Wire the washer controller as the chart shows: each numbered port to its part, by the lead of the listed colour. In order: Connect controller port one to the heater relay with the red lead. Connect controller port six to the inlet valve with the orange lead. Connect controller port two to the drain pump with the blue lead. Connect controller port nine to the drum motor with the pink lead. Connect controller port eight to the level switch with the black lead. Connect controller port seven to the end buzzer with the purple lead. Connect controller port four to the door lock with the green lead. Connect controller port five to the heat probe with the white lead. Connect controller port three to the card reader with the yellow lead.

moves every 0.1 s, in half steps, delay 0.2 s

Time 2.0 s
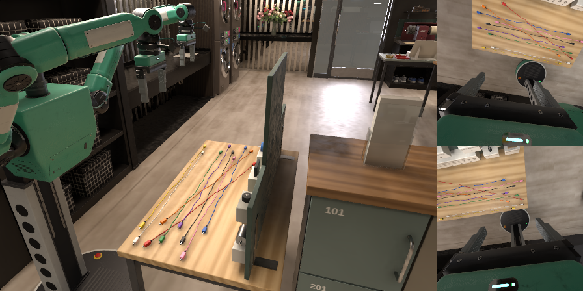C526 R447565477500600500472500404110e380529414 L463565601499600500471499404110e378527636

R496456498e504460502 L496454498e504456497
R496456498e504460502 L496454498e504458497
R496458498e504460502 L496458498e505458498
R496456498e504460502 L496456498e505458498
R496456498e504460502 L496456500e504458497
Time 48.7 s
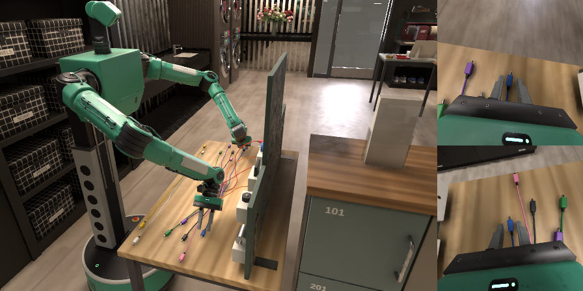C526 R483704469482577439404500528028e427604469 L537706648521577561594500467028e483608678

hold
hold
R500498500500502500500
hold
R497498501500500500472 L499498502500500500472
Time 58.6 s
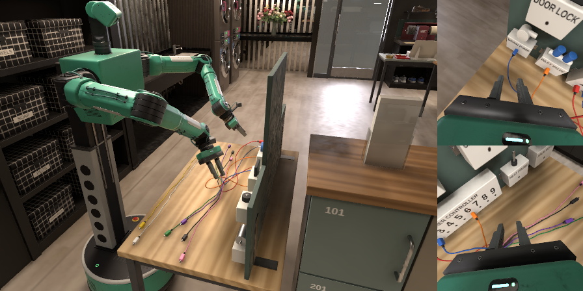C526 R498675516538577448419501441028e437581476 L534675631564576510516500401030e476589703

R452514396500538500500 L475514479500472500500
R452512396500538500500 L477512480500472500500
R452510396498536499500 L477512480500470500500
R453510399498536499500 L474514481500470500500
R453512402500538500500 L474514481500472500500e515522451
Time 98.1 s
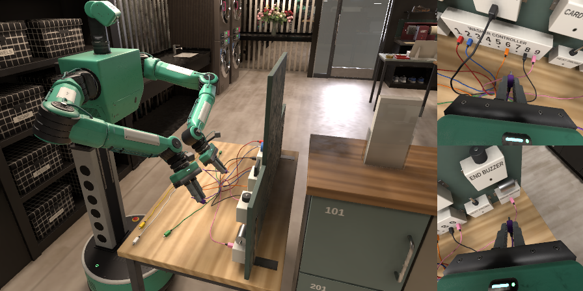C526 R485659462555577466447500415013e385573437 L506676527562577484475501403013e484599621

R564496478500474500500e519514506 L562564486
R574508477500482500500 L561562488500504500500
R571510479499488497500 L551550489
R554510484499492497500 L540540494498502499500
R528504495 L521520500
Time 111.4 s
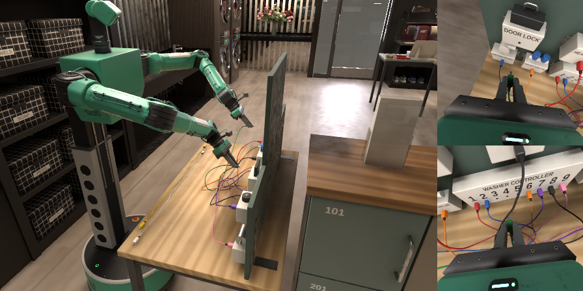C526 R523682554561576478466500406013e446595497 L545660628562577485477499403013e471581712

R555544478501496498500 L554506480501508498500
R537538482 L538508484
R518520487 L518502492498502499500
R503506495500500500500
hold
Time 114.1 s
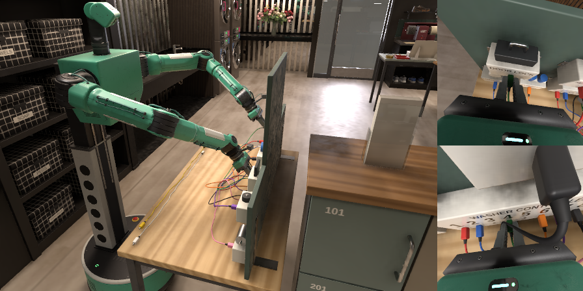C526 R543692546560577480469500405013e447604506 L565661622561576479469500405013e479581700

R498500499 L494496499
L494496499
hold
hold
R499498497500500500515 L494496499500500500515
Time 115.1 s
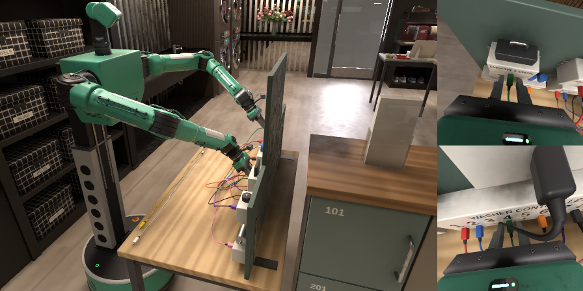C526 R543692545561576480469500405028e447604504 L565661622562575479469500405028e478581701

R487490502 L487492502
R468470508 L466480509
R445448513 L441470516500498500500e478486536
R426434514500504500500 L420468522500494500500e471486545
R411434513500508500500 L406474522500490500500e468494546
R404446509500514500500 L402490522500484500500e472504539
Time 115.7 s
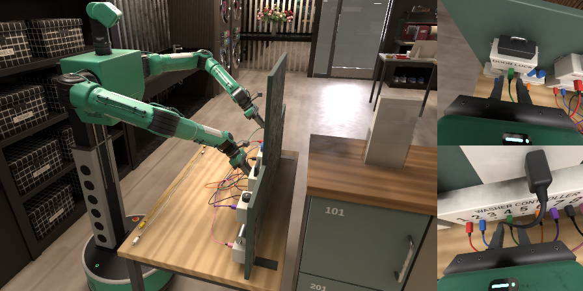C526 R535685548562576480469500405028e446596497 L557657625562576480470500405028e473579709

R401452503500518500500e493466471 L404500521500476500500
R397456496499522502500e490472472 L408510518500470500500
R395462479499526502500e486480467 L413516514500468500500
R397478460500530500500 L424522511500466500500
R403490440500532500500 L437522507500466500500
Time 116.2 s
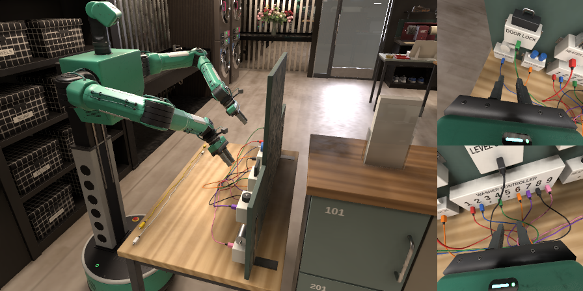C526 R509671549558576471455500411028e443588487 L532656631565575492489499401028e467581717

R411502424499536502500 L445524504502466501500
R417510414499538502500 L448528503502464501500
R423514412499536502500 L449528502500464500500
R421516411499536502500 L451528503500466500500
R419514410498538499500 L451526503500466500500
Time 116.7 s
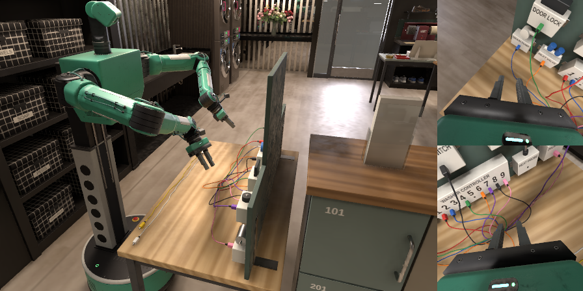C526 R486671531547576455430501428028e435589474 L516663633564576514521500402028e472588710

R420514413498538499500 L449526502500466500500e521528461
R420514413499538502500 L448528503500466500500e519528460
R422514414499536502500 L449526502500466500500
R423514415500536500500 L448528503502466501500
R421514416500536500500 L448528503500466500500
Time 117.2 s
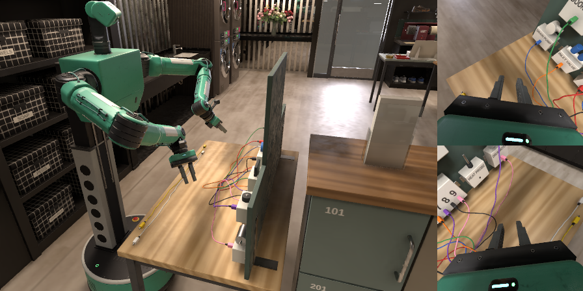C526 R465675508529576442410500456028e421593459 L503671634556576533551499414028e476596702

R421514416500536500500 L448526503500466500500
R419514415499536502500 L448528503500464500500e506538469
R420514417499536502500 L449528502500464500500e505536471
R421514418500536500500 L449528502500466500500e500538475
R423514419500536500500 L448532503500466500500
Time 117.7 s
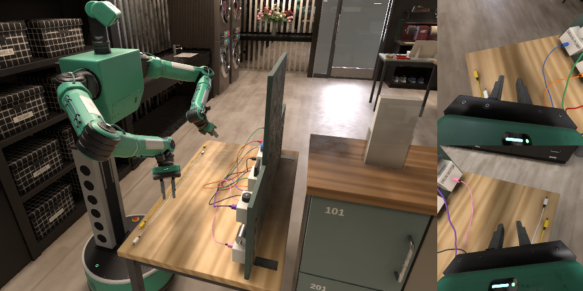C526 R445679485508577436401500487028e401594445 L490678635543576549576500435028e477607694

R425524429500536500500 L448540503500466500500
R429542446498536499500 L446552503499468502500
R440552465499532502500 L453554502500472500500
R454550480499526502500 L462550502500476500500
R473536492500516500500 L476534503500484500500
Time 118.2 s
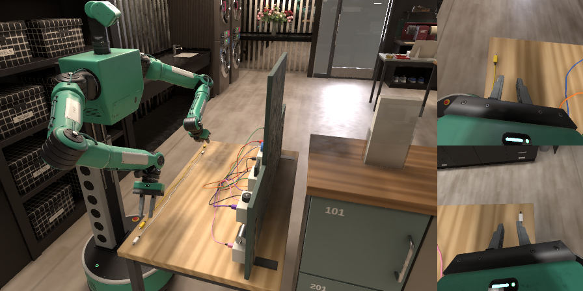C526 R425688466487577437402500520028e384597438 L476689635525576560592500461028e474620689

R487516500 L489516503
hold
hold
hold
hold
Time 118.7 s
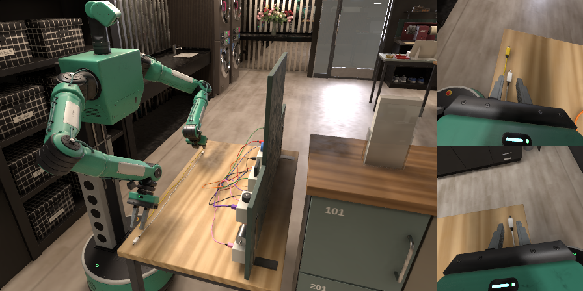C526 R420694464481577439405500530028e383599438 L472695635519576562595500470028e473623688

hold
L501498503
hold
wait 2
L502494492500506500496
L509486480500512500500
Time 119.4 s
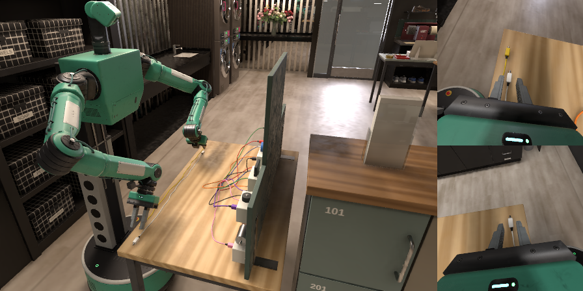C526 R420694464481577439405500530028e383599438 L472695635519576562595500470028e473623688

L517476461500522500500e522484469
L525468445500530500500e528478456
L529464434500534500500e530476450
L531460430500536500500e528474449
L532458429500538500500e528470449
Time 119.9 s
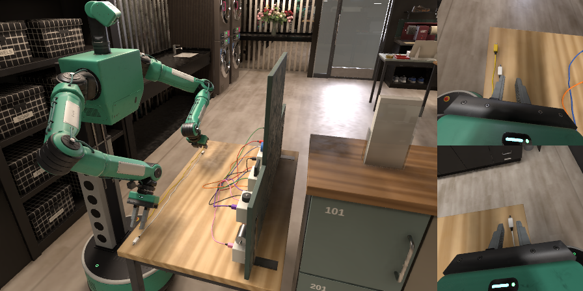C526 R420694464481577439405500530028e383599438 L478689624532576556587500450024e478619680

L531458426499540502500e526468453
L530460428499540502500e522468455
L530460428498540499500e521464457
L530460428498538499500e520462459
L530458428500538500500e518460459
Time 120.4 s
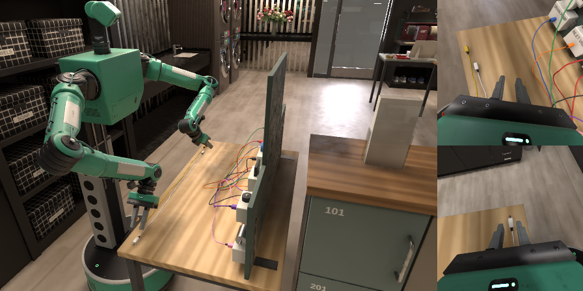C526 R420694464481577439405500530028e383599438 L487679604550576541563500422024e485611667

L530460428500538500500e516460463
L529460427500540500500e514460466
L529460427500540500500e512462470
L529458427498538499500e511458472
L527458426497538501500
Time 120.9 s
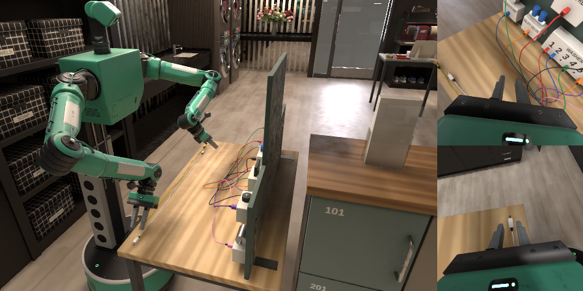C526 R420694464481577439405500530028e383599438 L495668584561576521531501405024e489600657

L527458426499540502500
L529460427500540500500
L529460427498540499500
L530460425498538499500e505462482
L534460425500538500500
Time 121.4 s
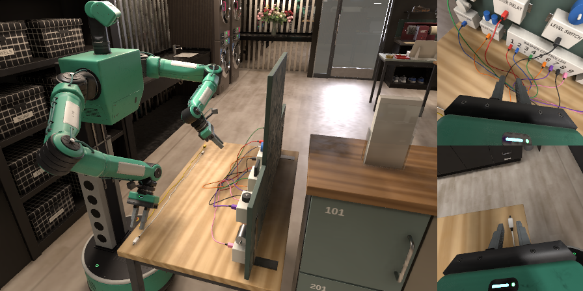C526 R420694464481577439405500530028e383599438 L503658563564577497495500400024e491591652

L549468427500534500500
L565482435499526502500
L576496448497514501500e498498470
L578506461e498500467
L570508472
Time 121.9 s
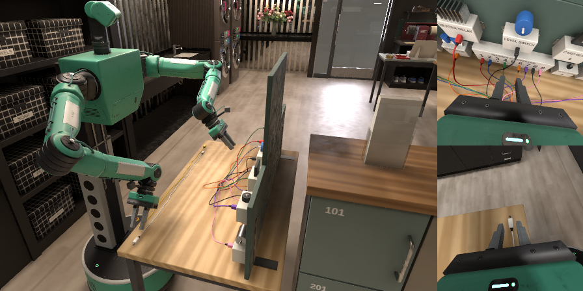C526 R420694464481577439405500530028e383599438 L516652546561577481470500405024e491585647

L553508481500500500500
L532504492
hold
hold
hold
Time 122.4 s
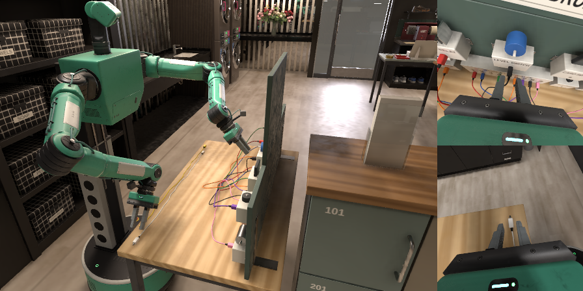C526 R420694464481577439405500530028e383599438 L530654539561577480469500405024e491586640

hold
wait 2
L497498505
hold
L498498504
hold
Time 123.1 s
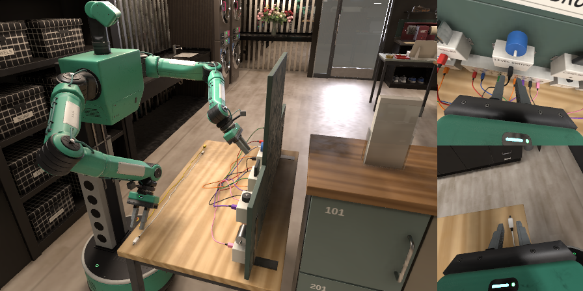C526 R420694464481577439405500530028e383599438 L530654539561577480470500405024e491586640

hold
L511508497499502497500
L523518495497502494500
L529524493497500494500
L526524494497500496500
L519520494
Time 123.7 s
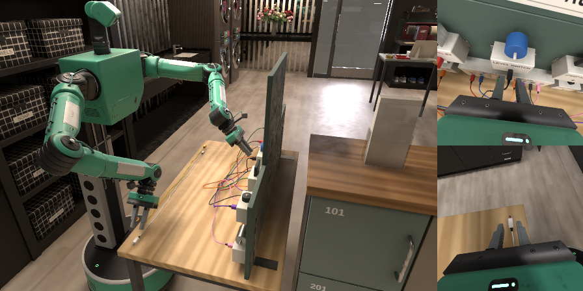C526 R420694464481577439405500530028e383599438 L534657538563574479469499405024e490589639

L510516499
L504510500
hold
hold
hold
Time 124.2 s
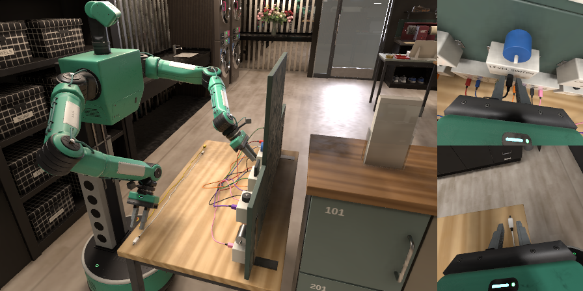C526 R420694464481577439405500530028e383599438 L537662537564574478469499405024e490592637

L498498504499500497476
hold
L498498504500500500500
hold
hold
hold
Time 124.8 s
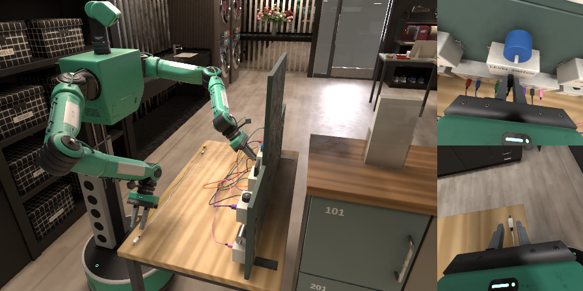C526 R420694464481577439405500530028e383599438 L537661537564573478469499405013e490592637

L504498500501500503500e500492488
L510496499502500505500e499492486
L515496497501500507500
L519498494500500504500
hold
L518498496
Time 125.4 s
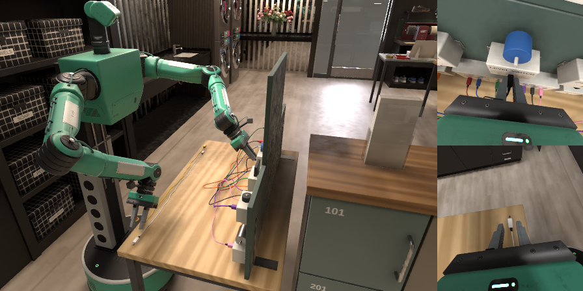C526 R420694464481577439405500530028e383599439 L538661537560578480469499405013e489591635

L510498499
L504498502
L499498502
L496498503
hold
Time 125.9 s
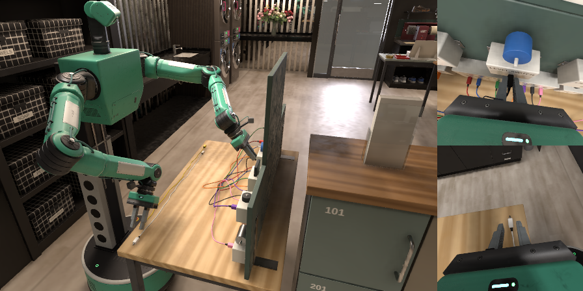C526 R420694464481577439405500530028e383599438 L538661537560577480469499405013e490591636

L497498501500500500500
hold
hold
L499498502500500500515
hold
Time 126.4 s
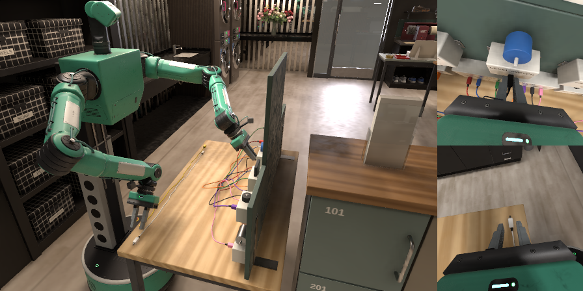C526 R420694464481577439405500530028e383599438 L538661537560577480469500405013e490591636

hold
hold
hold
hold
L493496505
L474484511
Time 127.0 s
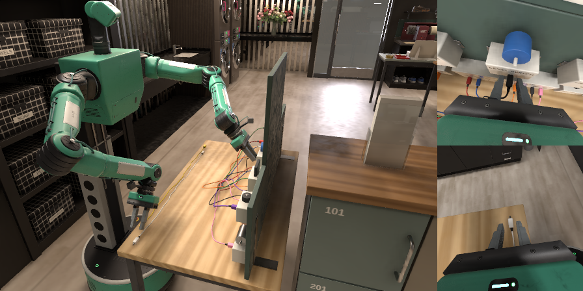C526 R420694464481577439405500530028e383599438 L538661537560577480469500405028e490591636

L451472519498500499500e505482523
L429468530498496499500e506478526
L412472541500490500500e504486525
L404486550500484500500e503496524
L406498556500478500500e501504519
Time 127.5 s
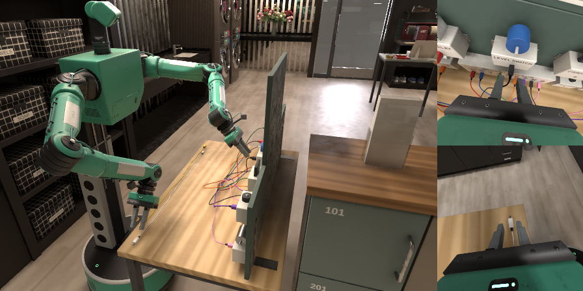C526 R420694464481577439405500530028e383599438 L526656541561577481471499404028e491587642

L413508567500472500500e500514513
L422514576500466500500e499522515
L442522582500464500500e498526517
L456526585502462501500e497528521
L466530587502462501500e496534525
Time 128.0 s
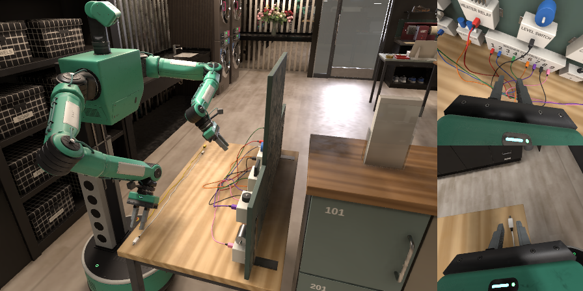C526 R420694464481577439405500530028e383599438 L503657558564577495494499400028e491590648

L472530585500460500500e495534529
L475530584500462500500e494530531
L474530586502462501500
L474532586502462501500
L472530585501462498500
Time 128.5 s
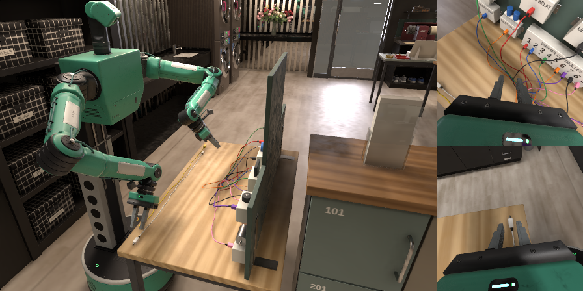C526 R420694464481577439405500530028e383599438 L495665580561577518529499404028e489599657

L472530585501462498500e488532539
L472530585500462500500e488526543
L472530585500462500500
L471530582500462500500
L471530582500462500500
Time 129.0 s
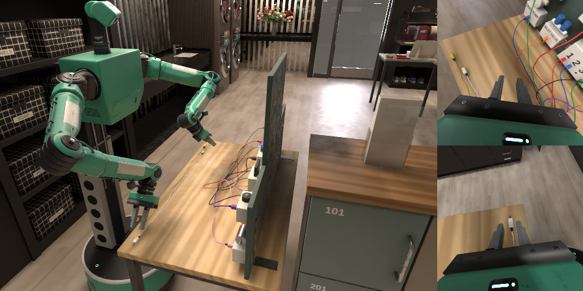C526 R420694464481577439405500530028e383599438 L488673602551577538560500420028e486607669

L471530582500464500500e479522550
L469530581500464500500
L469534579500462500500
L465546568500464500500
L465556556500466500500
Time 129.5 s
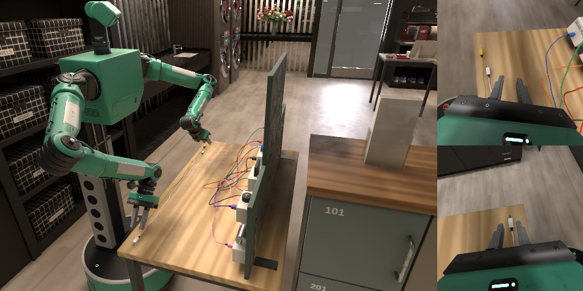C526 R420694464481577439405500530028e383599438 L480682623535577553584500445028e479615683

L468556542502472501500e480528516
L473548529500478500500
L484528512500488500500
hold
L497498501
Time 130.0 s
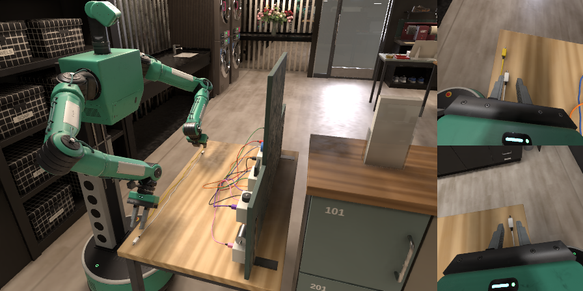C526 R420694464481577439405500530028e383599438 L473695635520577561595500469028e474622688

hold
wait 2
L500498500
hold
L498498499
hold
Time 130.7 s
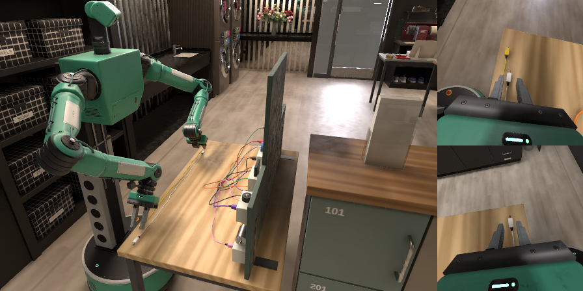C526 R420694464481577439405500530028e383599438 L473695635519577561595500469028e474622688

hold
hold
R497514496500502500500 L502516508500500500495
R495530488 L505530516
R494538485500502500500 L506538519
R494538485 L507538517499500497500
